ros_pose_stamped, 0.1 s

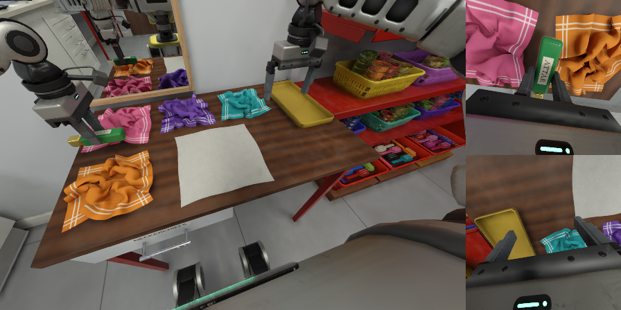R 473 -296 873, 0 0 -100, 0 100 0, 110. L 515 233 815, 0 0 -100, -100 5 0, 32. Base. Head -17 50. Camera 114 -23 1099, 61 -19 -77, -30 -96 0
right_pose: {position: {x: 0.4731, y: -0.2958, z: 0.8728}, orientation: {x: -0.001, y: -1.000, z: 0.000, w: 0.000}}
right_gripper: {position: 0.1100}
left_pose: {position: {x: 0.5146, y: 0.2334, z: 0.8148}, orientation: {x: -0.688, y: 0.726, z: 0.000, w: 0.001}}
left_gripper: {position: 0.0317}
base: {forward: 0.0000, left: 0.0000, turn_left: 0.000}
head: {pan: -0.300, tilt: 0.876}

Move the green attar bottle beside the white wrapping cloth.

right_pose: {position: {x: 0.4730, y: -0.2957, z: 0.8732}, orientation: {x: -0.001, y: -1.000, z: 0.000, w: 0.000}}
left_pose: {position: {x: 0.5027, y: 0.2041, z: 0.8280}, orientation: {x: -0.688, y: 0.726, z: 0.000, w: 0.001}}
left_gripper: {position: 0.0287}
